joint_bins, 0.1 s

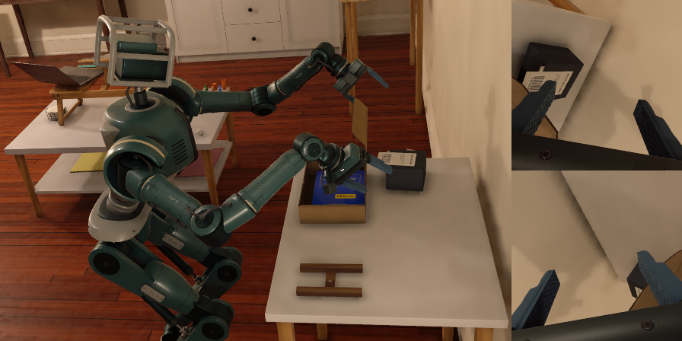R joints 76 42 -51 82 -118 67 129, 680 -253 202, 75 23 -62, -66 24 -71, 86. L joints 73 22 -30 72 -136 80 117, 706 194 227, 73 -25 -63, 68 16 72, 86. Torso joints 245. Base. Camera 624 -1663 1068, -15 85 -50, 99 10 -12

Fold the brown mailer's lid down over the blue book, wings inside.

131 124 125 125 122 132 133 200 128 127 127 125 126 127 128 200 128 128 128 128
